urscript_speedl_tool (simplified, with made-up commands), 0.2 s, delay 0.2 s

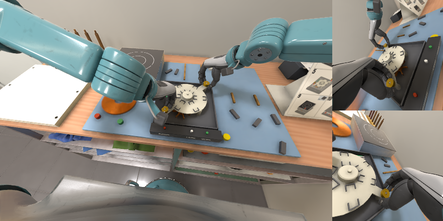R 169 315 360, 1 100 -1, -43 1 90, 29, tips 15 25 124, 24 69 125, 6 69 125. L -5 313 227, -1 100 0, -58 0 -82, 28, tips 15 -25 125, 24 -68 125, 6 -68 125. Base. Camera 390, 0 82 57, 100 0 0

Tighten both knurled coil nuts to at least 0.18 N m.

right: speedl(in_tool([0.000, 0.000, 0.000, 0.00, 0.00, -1.58]), a=5)
right: rq_move(177)
right: set_thumb([0.000, 0.000, 0.000])
right: set_index([0.000, 0.000, 0.000])
right: set_middle([0.000, 0.000, 0.000])
left: speedl(in_tool([-0.003, -0.002, -0.001, 0.00, 0.01, -1.26]), a=5)
left: rq_move(179)
left: set_thumb([0.000, 0.000, 0.000])
left: set_index([0.000, 0.000, 0.000])
left: set_middle([0.000, 0.000, 0.000])
set_base([0.000, 0.000, 0.00])
